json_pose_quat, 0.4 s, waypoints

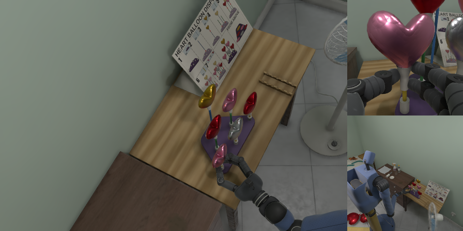R 730 -144 96, 96 -26 -6, -26 -96 -5, 12, tips 0 -19 176, 15 18 178, -15 14 177. Base. Camera 434 237 1526, 35 -29 -89, -83 -54 -16
{"arm": {"position": [0.730, -0.144, 0.096], "rotation": [0.073, 0.719, -0.114, 0.682], "gripper": 0.012, "thumb": [0.000, -0.019, 0.176], "index": [0.015, 0.018, 0.178], "middle": [-0.015, 0.014, 0.177]}, "base": [0.000, 0.000, 0.000]}

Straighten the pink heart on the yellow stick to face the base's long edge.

{"arm": {"rotation": [0.073, 0.719, -0.113, 0.682], "gripper": 0.000, "thumb": [0.000, -0.020, 0.176], "index": [0.015, 0.019, 0.178], "middle": [-0.015, 0.015, 0.177]}, "base": [0.000, 0.001, 0.000]}
